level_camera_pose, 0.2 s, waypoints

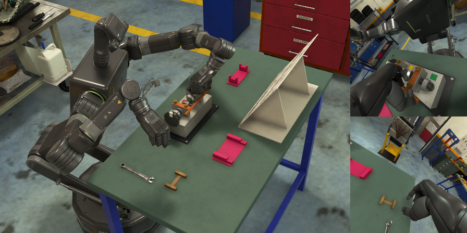R -127 1068 1063, 0 100 0, 73 0 -68, 10, tips 15 29 125, 15 65 126, 6 44 74, -10 40 66, -21 39 59. L 23 1146 1423, 0 100 1, 92 0 40, 12, tips 17 -28 107, 17 -66 108, 7 -44 74, -10 -39 65, -22 -39 59. Camera 2119, -5 67 74, 100 7 0
R468767516500600500573500432010t500500500i500500500m500500500r500500500l500500500 L506786606500600501592500540012t500500500i500500500m500500500r500500500l500500500

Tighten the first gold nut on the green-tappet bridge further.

Rt500499500l501500499 L506786606500600500572500570013t501500500i500500499m500499499r500499500
